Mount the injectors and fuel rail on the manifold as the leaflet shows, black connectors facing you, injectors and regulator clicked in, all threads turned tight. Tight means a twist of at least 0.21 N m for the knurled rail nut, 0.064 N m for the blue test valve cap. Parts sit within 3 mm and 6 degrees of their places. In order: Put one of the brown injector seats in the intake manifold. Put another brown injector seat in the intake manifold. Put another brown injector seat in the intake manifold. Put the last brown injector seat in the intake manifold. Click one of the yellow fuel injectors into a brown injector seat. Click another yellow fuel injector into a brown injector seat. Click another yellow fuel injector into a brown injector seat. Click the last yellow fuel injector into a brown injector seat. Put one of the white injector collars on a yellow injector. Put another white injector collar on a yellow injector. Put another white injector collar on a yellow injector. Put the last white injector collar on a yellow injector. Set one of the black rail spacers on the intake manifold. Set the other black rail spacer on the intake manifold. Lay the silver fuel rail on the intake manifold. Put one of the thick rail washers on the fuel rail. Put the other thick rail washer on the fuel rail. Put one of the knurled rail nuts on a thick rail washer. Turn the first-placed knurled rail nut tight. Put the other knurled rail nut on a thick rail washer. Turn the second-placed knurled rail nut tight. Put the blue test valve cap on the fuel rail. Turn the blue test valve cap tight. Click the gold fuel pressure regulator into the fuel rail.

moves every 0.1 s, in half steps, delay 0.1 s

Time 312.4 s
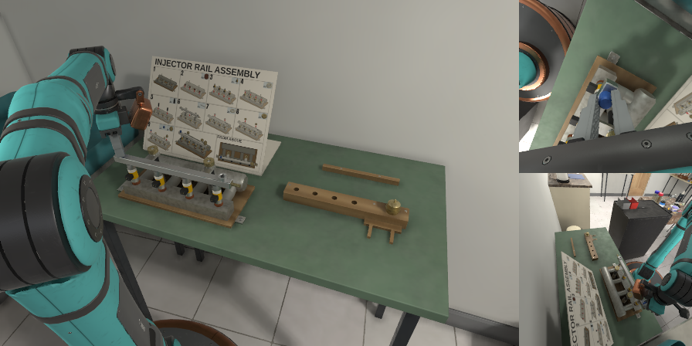C539 R402634440500600500475500597017

R500496498500636500500
R498496498500636500500
R499496498500636500500
R499496498500628500500
R500498497500590500500
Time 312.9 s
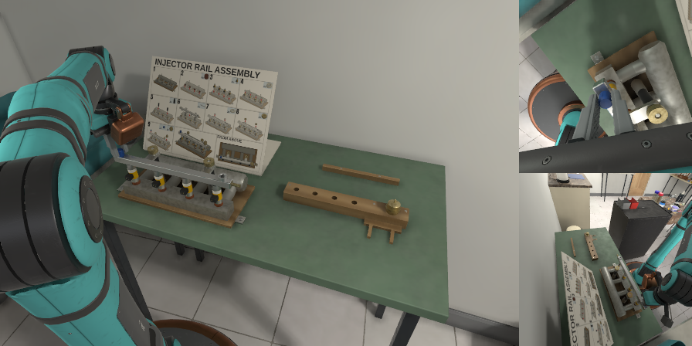C539 R402634440500600501570500571017

R500498497500548500500
hold
hold
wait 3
R498500499
hold
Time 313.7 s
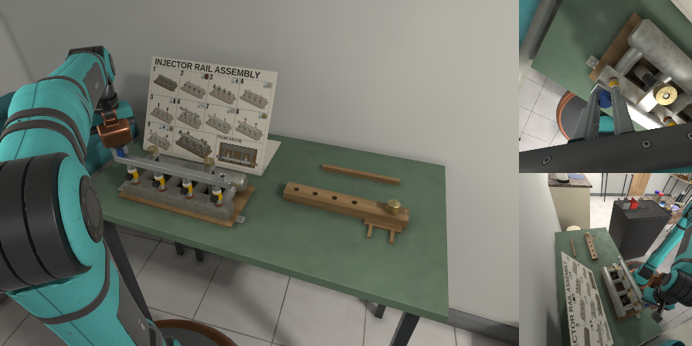C539 R402634440500600500588500547017

R498502499
hold
hold
R498502499500500500515
hold
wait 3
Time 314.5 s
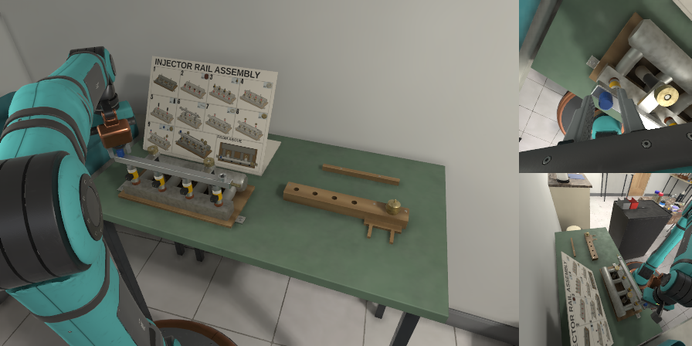C539 R402634441500600500588500547032

hold
R501498498500456500493
R501498498500412500500
R499498497500380500500
R500496497500380500500
R500496497500416500500
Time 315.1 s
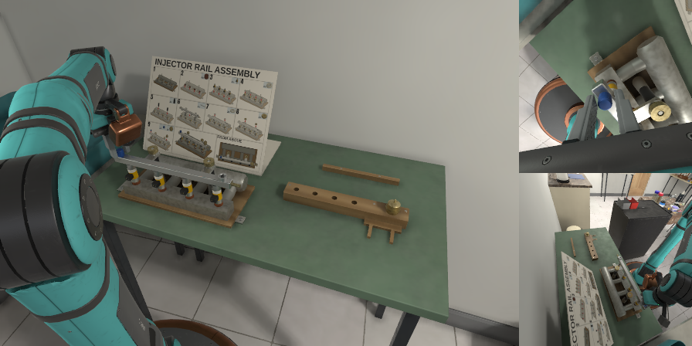C539 R402634441500600500562500579025

R501498497502458499500
R499498498502488499500
R499498496502498499475
hold
hold
